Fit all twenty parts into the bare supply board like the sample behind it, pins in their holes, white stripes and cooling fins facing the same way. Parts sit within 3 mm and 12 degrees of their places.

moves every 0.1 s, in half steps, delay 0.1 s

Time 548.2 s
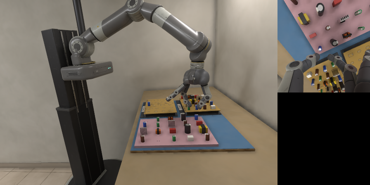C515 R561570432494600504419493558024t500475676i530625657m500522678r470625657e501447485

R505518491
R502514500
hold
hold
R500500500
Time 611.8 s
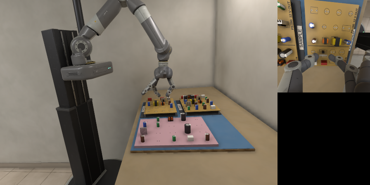C515 R531570493493600500401493511030t500472676i530625657m500525677r470621660e483420515

R509502399500500498500t500499500i500501499m500501500r500504496
R509500385t500500501i500504496m500501500r500502498
R510498379500500498500t500500501i500503497m500501501
R512500378500500498500e511514423
R512500380499502496500i500503497e509516423
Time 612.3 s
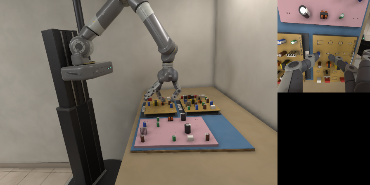C515 R534570464494600500401494511029t500472676i530622659m500525678r470625657e487423501

R510500379
R510500381499500496500
R512500382
R512500380i500504496
R510500379499500496500
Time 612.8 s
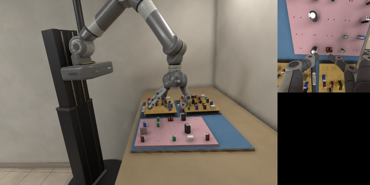C515 R537570431497600501401497511029t500473676i530622659m500525678r470625657e490430481

R510500381
R510500381
R512500382499500496500
R510500395
R507502413
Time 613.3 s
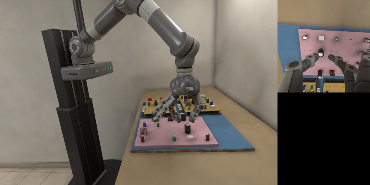C515 R540570398499600501401499511029t500473676i530622659m500525678r470625657e491442462

R505506444
R503510473
R503510491498500498500
R500508498
hold
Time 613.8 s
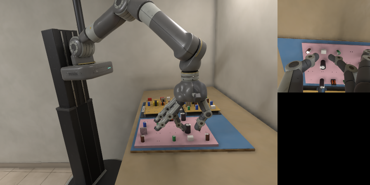C515 R541573387499600500401499511029t500473676i530622659m500525678r470625657e490451453

R500502500
hold
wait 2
R500510500
R500522500e498510490
R500532502
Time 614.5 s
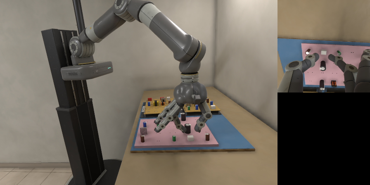C515 R541575387500600500401500511029t500473676i530622659m500525678r470625657e491451453

R500536500t500505500i500503498m500495500
R498530500t500506500
R500518500t500506500m500495500
R500508502t500502499m500498499
R500504502t500504499i500497503m500494498r500496503
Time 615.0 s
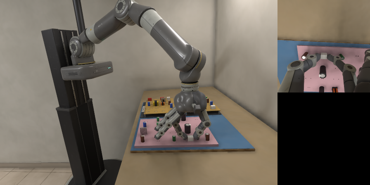C515 R541582387500600500401500511019t500478676i530624657m500520678r470625657e491456451

R500502500i500493506m500493498r500493506
R500502500t500504499r500493506
Ri500493506r500492506
Ri500492506r500492506
R500500500r500492505
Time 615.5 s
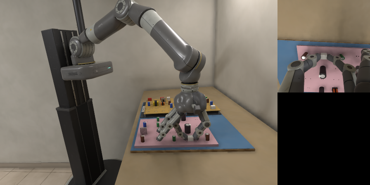C515 R541582387500600500401500511017t500479676i530617664m500519678r470615665e491456451

R500490500i500497502r500493505
R500474502i500498501r500494504
R499450508i500497502m500495498
R497436519
R496446547i500497502
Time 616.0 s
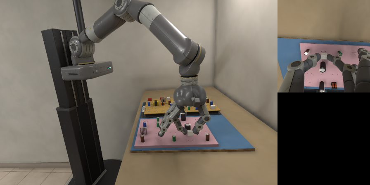C515 R541574388500600500401500511018t500479676i530610669m500519678r470606671e491452453

R493470576
R493490603
R492496617
R490500621
R490500621
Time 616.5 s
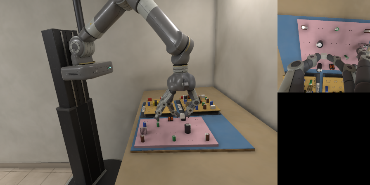C515 R539569413500600500401500511018t500479676i530608670m500519678r470606671e490436467

R490500621e490460563
R490498621
R490500617
R492500609
R495504586
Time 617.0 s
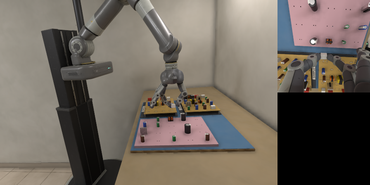C515 R536569446500600500401500511018t500479676i530608670m500519678r470606671e487425486

R496508558
R497522529
R500536510
R500532500
R500520498
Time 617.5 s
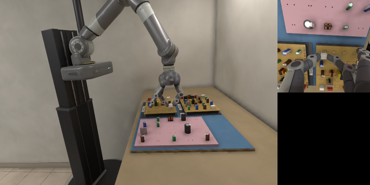C515 R535574457500600500401500511018t500479676i530608670m500519678r470606671e489425493

R500508500
hold
R500500500
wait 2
R500502500
R500506500
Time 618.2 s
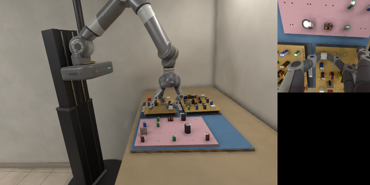C515 R535576457500600500401500511018t500479676i530608670m500519678r470606671e490427492

R500508500
R500508500
hold
hold
hold
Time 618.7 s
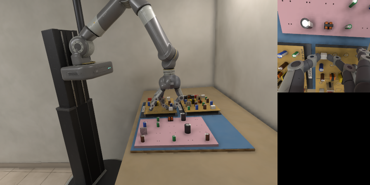C515 R535578457500600500401500511018t500479676i530608670m500519678r470606671e491428492

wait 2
R500504500
R500506500t500503499m500496499
R500506500t500501500m500499500
Rt500499500m500501500
Rt500498500m500502500
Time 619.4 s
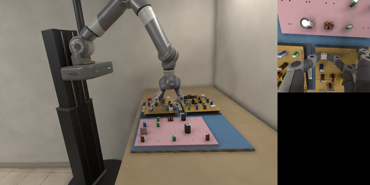C515 R536579457500600500401500511018t500479676i530608670m500519678r470606671e491428492

Rt500496500m500503500
hold
Ri500504497r500504497
Ri500510493m500501500r500511492
Ri500513491m500501500r500514490
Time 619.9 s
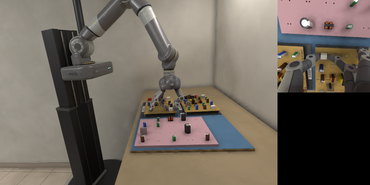C515 R535579457500600500401500511025t500475676i530610669m500523678r470608669e491428492

Ri500511491r500512491
R500498500i500507494r500508494
R500488500i500505496r500505496
R500478500
R500468498r500501499
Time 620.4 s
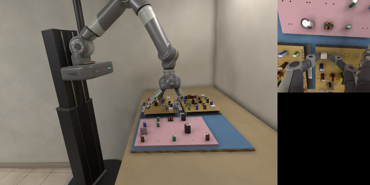C515 R536577457500600500401500511026t500474676i530624657m500524678r470623658e491428492

R501466496t500497500m500503500r500501499
R507478483500500502500
R516492463501500504500t500497500
R527500434501500506500
R538502412501500506500e524542451
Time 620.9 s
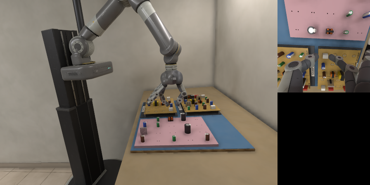C515 R538572451498600500401498511032t500472676i530625657m500526678r470624657e489426492

R535502411501500506500e523544447
R532500424501500504500
R522502452500500502500
R510506476
R503506491
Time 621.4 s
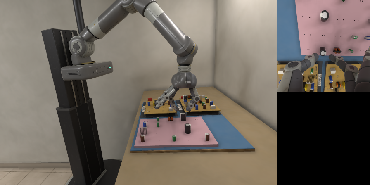C515 R546572432493600501401493511032t500471676i530625657m500526678r470624657e495437481

hold
R500502500
hold
hold
hold
R500506500
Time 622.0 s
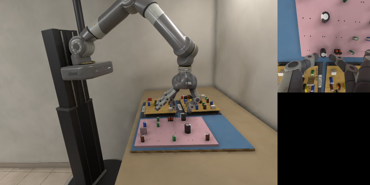C515 R546573432494600501401493511032t500471676i530625657m500526678r470624657e495438480

R500516500
R500524500
R500526500t500505500m500495500
R500520500
R500512500t500505500m500495500
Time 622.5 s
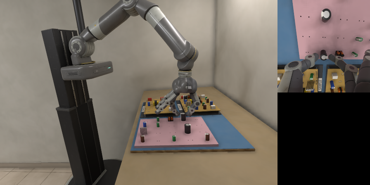C515 R546578432493600501401493511028t500473676i530625657m500524678r470624657e497441479

R500506500t500501499m500498499
R500504500t500504499i500498502m500494498r500496503
Ri500494505m500493498r500493506
Ri500493506m500494499r500492506
Ri500493505r500492506
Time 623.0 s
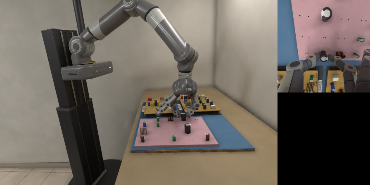C515 R546579432494600501401494511022t500476676i530621660m500521678r470620661e497442479

Ri500493505r500492506
R498498500i500494505r500492505
R498490500i500492505r500492505
R500476502t500504499i500495503
R497450507i500501499
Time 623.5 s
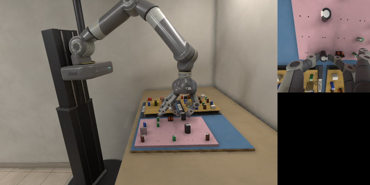C515 R546578432494600501401494511022t500476676i530610669m500521678r470607669e497441479

R491430516
R478438538
R464460565500500502500
R454480587
R448494598
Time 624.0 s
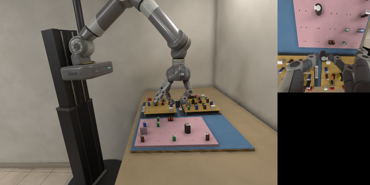C515 R540564443494600501401494511021t500476676i530610669m500521678r470606670e490428487

R443500603e464454549
R441500604
R441500606
R443500605
R443500605
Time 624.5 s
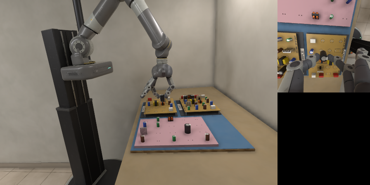C515 R524564471494600501401494511021t500476676i530610669m500521678r470606670e481416501

R444500601
R448506590
R458516574502500500500
R474532547
R488542522
